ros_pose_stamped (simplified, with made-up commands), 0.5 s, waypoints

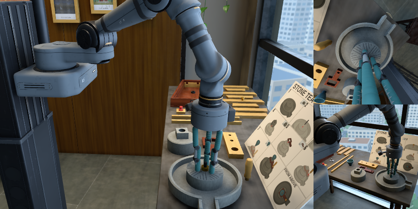R 574 -215 76, 0 0 -100, -23 -97 0, 32. Base. Camera 480 -914 545, -7 93 -37, 100 7 0
pose: {position: {x: 0.5735, y: -0.2148, z: 0.0759}, orientation: {x: 0.993, y: -0.115, z: -0.002, w: 0.001}}
gripper: {position: 0.0324}
base: {forward: 0.0000, left: 0.0000, turn_left: 0.000}

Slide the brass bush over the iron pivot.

pose: {position: {x: 0.5733, y: -0.2147, z: 0.0820}, orientation: {x: 0.993, y: -0.114, z: -0.001, w: 0.001}}
gripper: {position: 0.0384}
